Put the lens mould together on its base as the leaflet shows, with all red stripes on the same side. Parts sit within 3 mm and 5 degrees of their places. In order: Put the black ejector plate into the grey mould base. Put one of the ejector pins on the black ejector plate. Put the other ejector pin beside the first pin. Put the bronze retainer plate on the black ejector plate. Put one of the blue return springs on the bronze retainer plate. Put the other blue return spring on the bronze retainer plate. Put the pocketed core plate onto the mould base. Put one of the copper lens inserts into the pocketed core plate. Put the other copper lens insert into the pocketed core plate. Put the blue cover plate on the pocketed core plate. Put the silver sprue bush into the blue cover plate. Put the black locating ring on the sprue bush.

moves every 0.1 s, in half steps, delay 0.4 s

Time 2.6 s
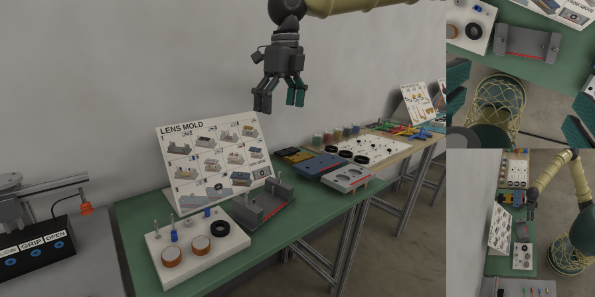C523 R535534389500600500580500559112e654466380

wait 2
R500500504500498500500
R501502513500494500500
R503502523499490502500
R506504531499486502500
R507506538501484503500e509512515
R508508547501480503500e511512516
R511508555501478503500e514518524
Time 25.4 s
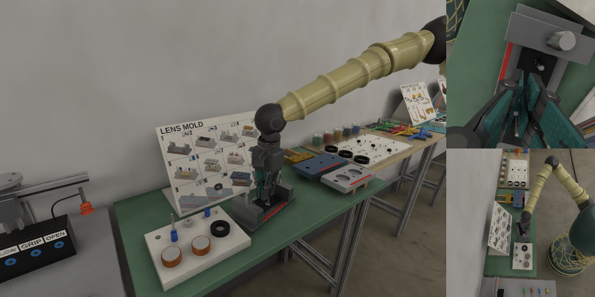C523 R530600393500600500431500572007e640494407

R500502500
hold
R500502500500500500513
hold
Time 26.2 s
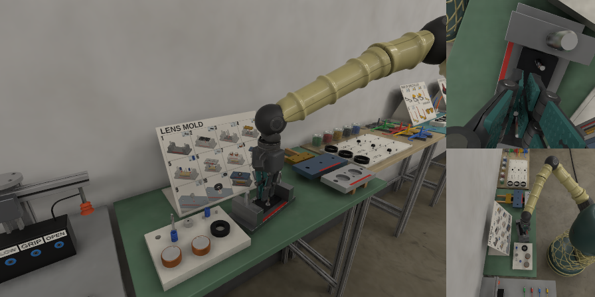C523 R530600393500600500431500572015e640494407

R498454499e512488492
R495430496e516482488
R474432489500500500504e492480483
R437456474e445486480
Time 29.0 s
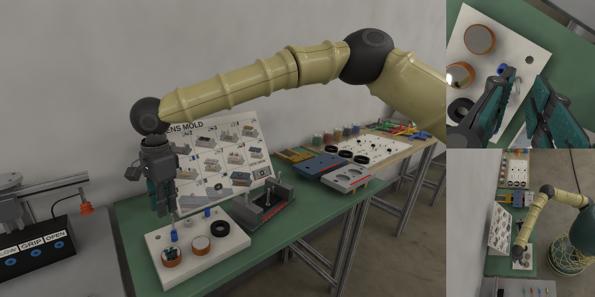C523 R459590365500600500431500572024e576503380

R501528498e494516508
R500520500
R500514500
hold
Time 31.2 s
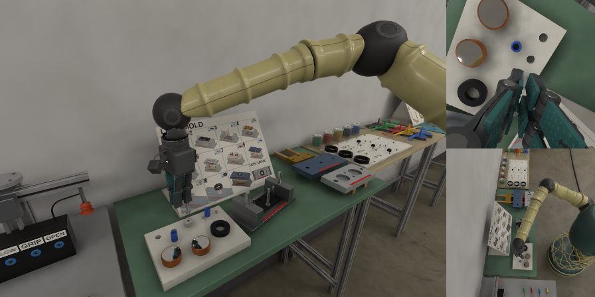C523 R472588371499600501431499572007e588498387

R590496549e587490532
R591504547e585494529
R589512546e584498528
R583524544e576506527
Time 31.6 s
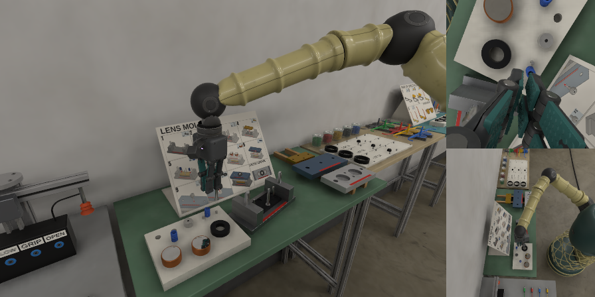C523 R494584383499600500431499572007e612492397

R572534539e563512526
R550542526e539516520
R528546515
R513538506
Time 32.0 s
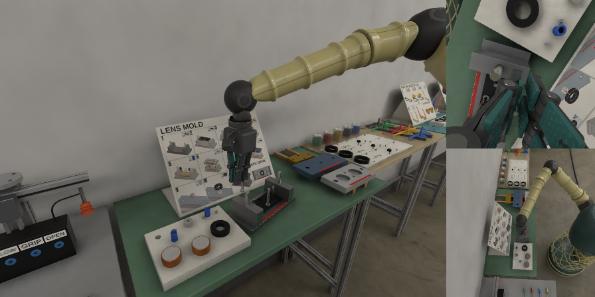C523 R514586394499600500431499572007e631492403

R505524502
R502510501
hold
hold
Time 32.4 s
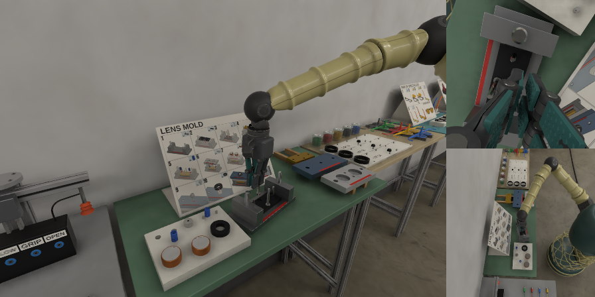C523 R524595399500600500431500572007e637495407

R500502500
R501506498
R501510498
R500510500
R500508500
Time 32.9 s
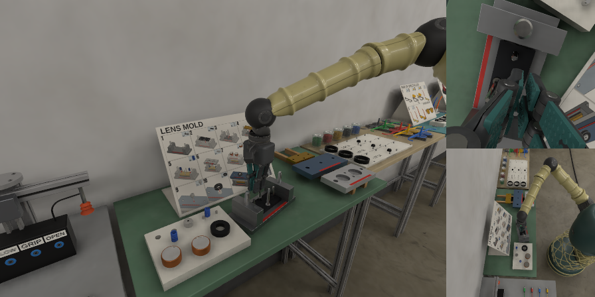C523 R524597399500600500431500572007e636495407

hold
R498500499
R498500499
hold
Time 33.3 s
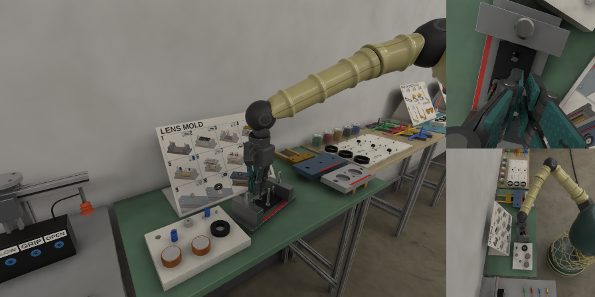C523 R524599399500600500431500572007e636496407

R503500499
R503502499
R500504500
R498504499
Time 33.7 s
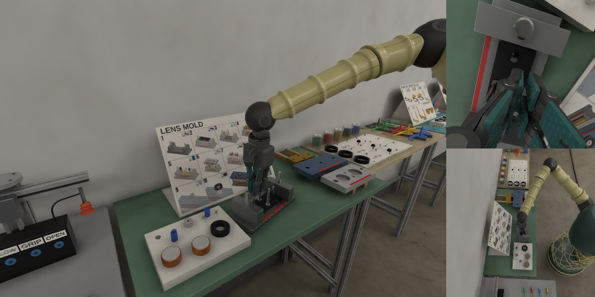C523 R524600399500600500431500572007e636496407

R498504499
hold
hold
R500500500500500500500
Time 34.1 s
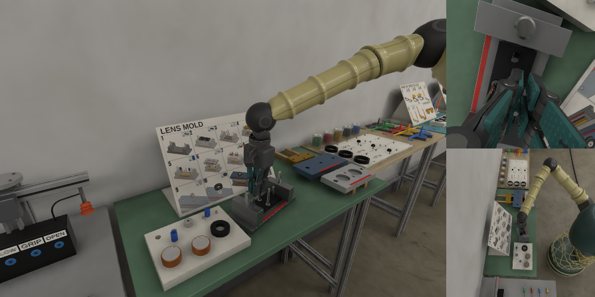C523 R524600399500600500431500572007e636496407

hold
hold
hold
R500500500500500500513
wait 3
R498494499
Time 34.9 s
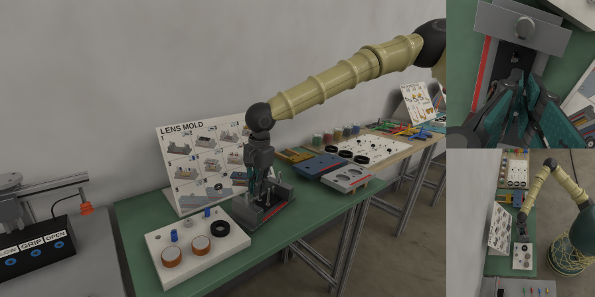C523 R524600399500600500431500572007e635496407

R498482499
R501462498
R503436499
R513430515500502500540e532484492
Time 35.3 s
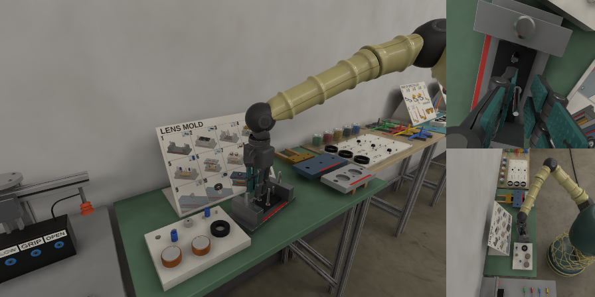C523 R524600399500600500431500572020e635496407

R536456547500504500540e551500508
R555486573498504499540e564512518
R564498583498506499529e566518518
R562502582500506500500e564520518
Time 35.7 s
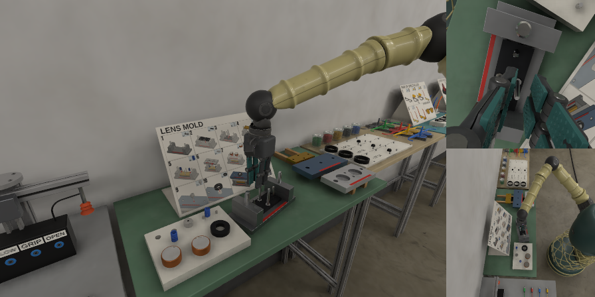C523 R525589399500600501431499572020e638492405

R561504580502506501500e561520516
R562506582501506498500e557520514
R563508580501506498500e553522513
R563510580500506500500e552524510
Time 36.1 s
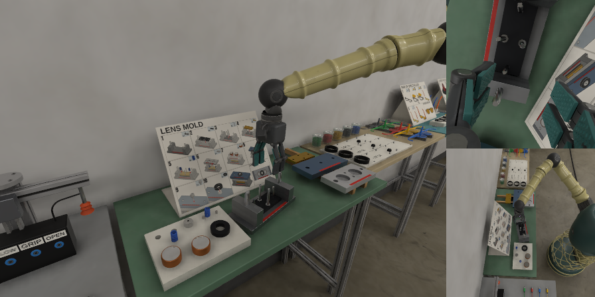C523 R537586415500600500434500575070e651494408

R563508580500506500500e551524509
R561508580503506499500e546524510
R560508581503506499500
R560508581501506498500
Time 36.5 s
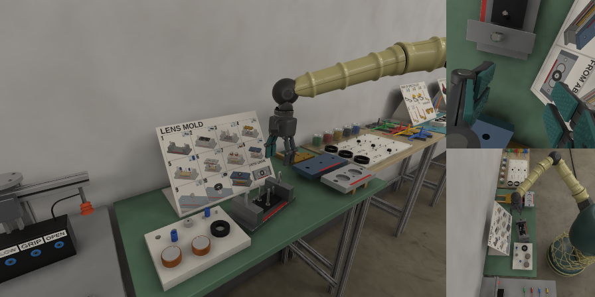C523 R552588436499600499438500578070e667500412

R563508580501506498500e536524507
R561510580500506500500e538528508
R560512581502506501500e532526508
R561512580503506499500e528524506
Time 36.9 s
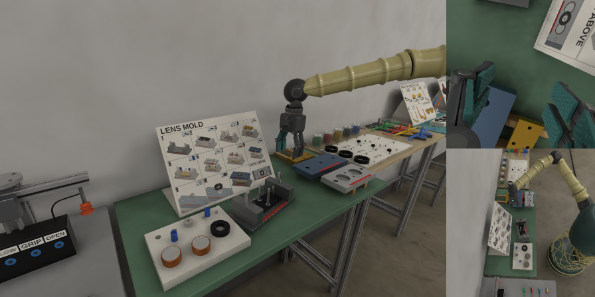C523 R566590454500600500441500581070e677506414

R557512574501506498500
R551514567
R541518555503502499500
R530518540
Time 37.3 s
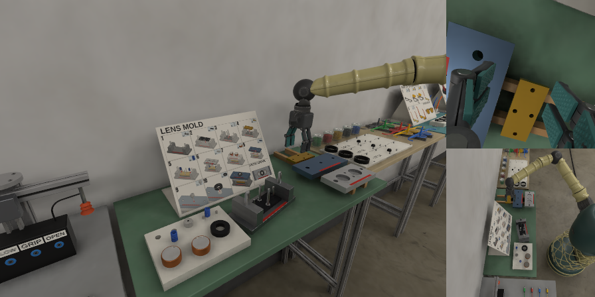C523 R578592470499600500445500583070e683510415

R516514523
R509510510
R503506503
hold
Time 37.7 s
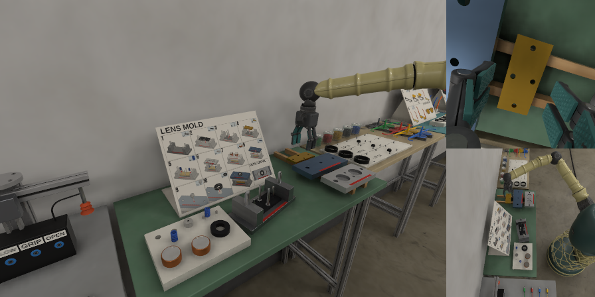C523 R589596484500600500447500585070e687515417

hold
hold
hold
R499510497e505512504
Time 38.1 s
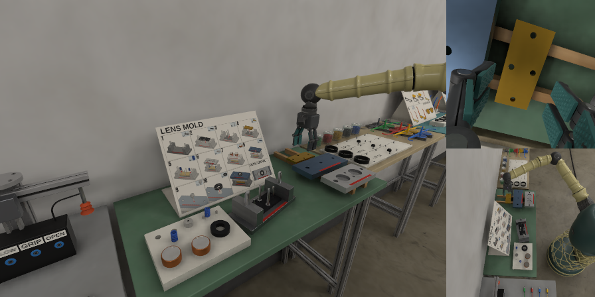C523 R591598486500600500447500585070e687516417

R499524497e504516506
R500536500
R498538499
R497536497
R499532497
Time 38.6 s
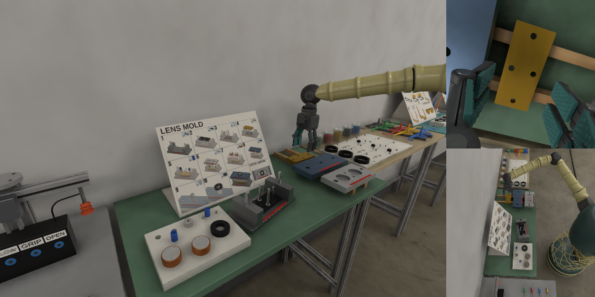C523 R591601486500600500447500585070e688518418

R501522498
R501512498
R498504499
hold
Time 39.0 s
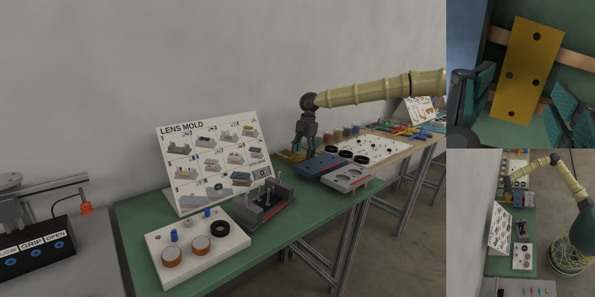C523 R590609486500600500447500585070e687520419

hold
R501498498500502500474
hold
hold
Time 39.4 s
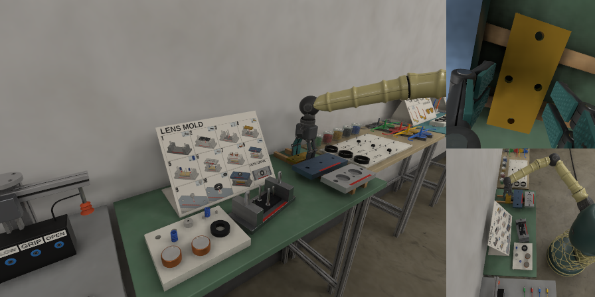C523 R590610486500600500447500585070e686521419

hold
hold
hold
R498484499
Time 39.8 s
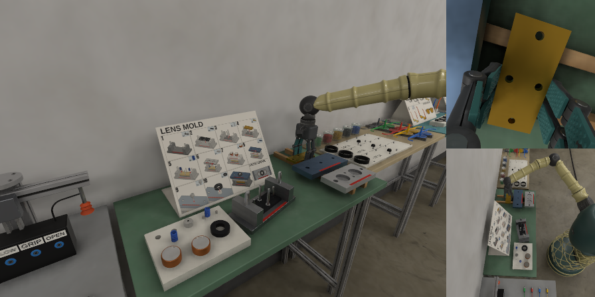C523 R591610485500600500448500585055e687521419

R495468496
R486444478499496502500e506484492
R472430459e503476488
R461434441500496500500e495468487
R451444428500494500500e489466486
R447454422500494500500e483468488
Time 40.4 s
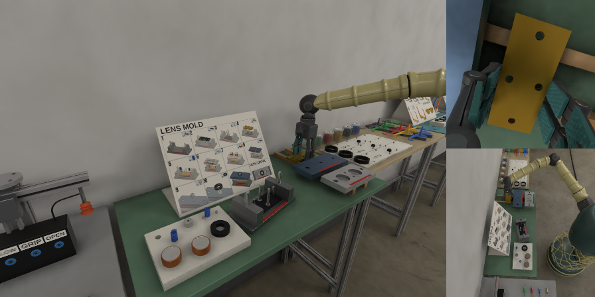C523 R590607485500600500447500585056e687519418

R445458421500494500500e479468488
R444464418e476470489
R443464416497496501500
R444466418497494501500
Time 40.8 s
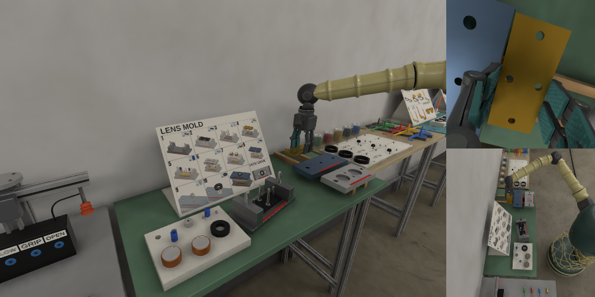C523 R581594471500600500444500583056e685511415

R444468418500494500500
R443468418500494500500e465472489
R442468415499494502500
R444470418497494501500
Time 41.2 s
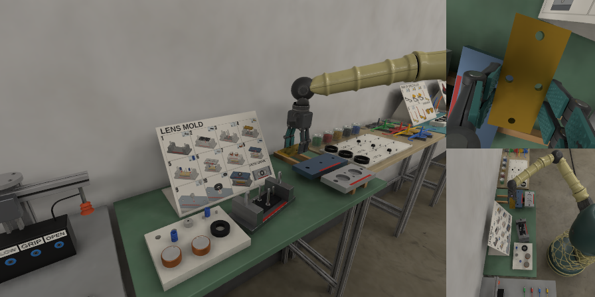C523 R569587454500600500441500580056e679504412

R444470418498494499500e456472485
R443474418500496500500e456476487
R442482415499494502500
R442494415499494502500
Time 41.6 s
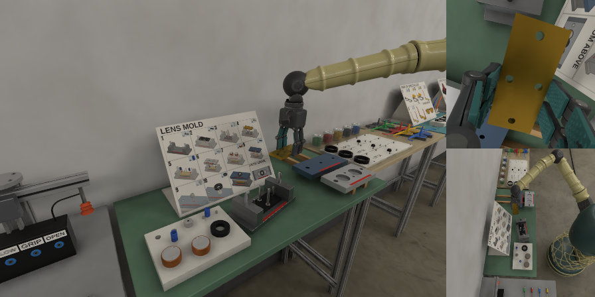C523 R556581436500600500437500578056e670497409

R444508418499496502500
R452528431500494500500e447496496
R462546444
R474554464497498501500
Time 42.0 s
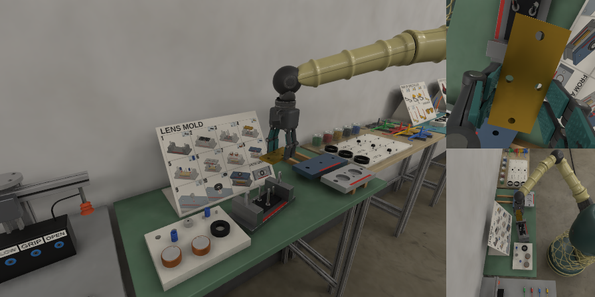C523 R544577417500600500434500575056e659491406

R488550482497498501500
R496536494
R498522499
R500508500
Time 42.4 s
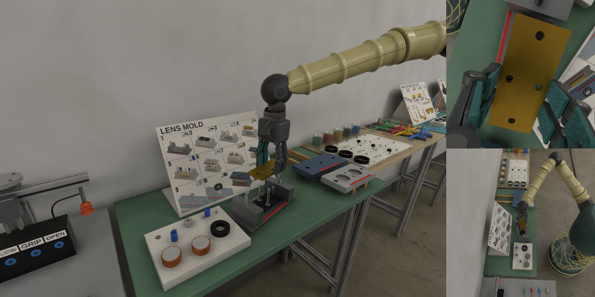C523 R534585403501600501431500573056e648491405

hold
hold
hold
hold
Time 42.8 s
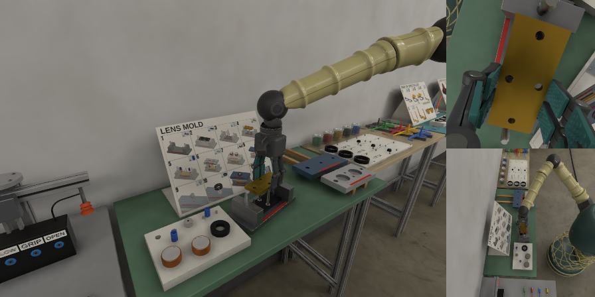C523 R533593402500600500431500572056e646493406

R500498500
R500502500
R501506498
R501506498
R501506498e501508507
R498506499
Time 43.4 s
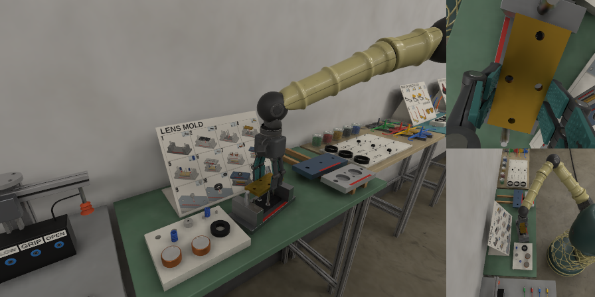C523 R533593402500600500431500572056e646493407

R498508499
R501506498
R501506498
R500506500
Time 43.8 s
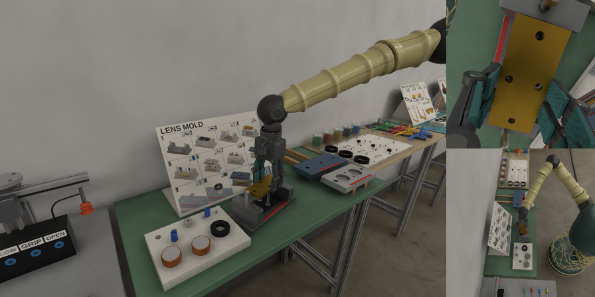C523 R533595402500600500431500572056e645494407

R500506500
R501506498
R501506498
R500506500
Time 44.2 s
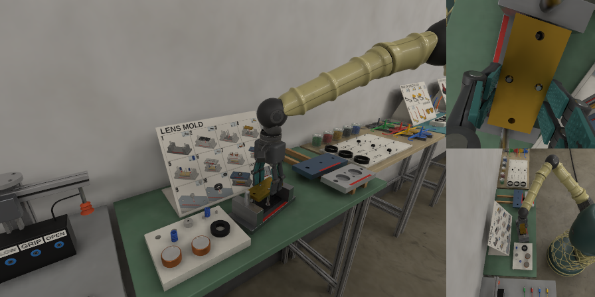C523 R533598402500600500431500572056e644495408

R498506499
R498506499
R498506499
R500506500
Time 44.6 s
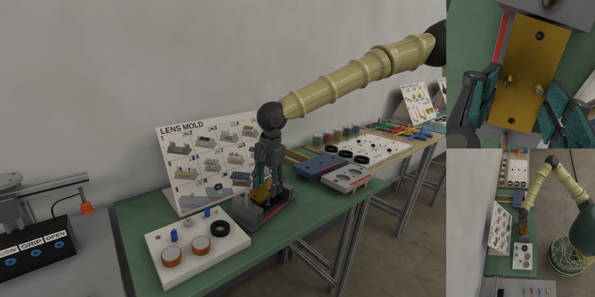C523 R533600402500600500431500572056e644495408

R500506500
R498506499
R498506499
R500508500
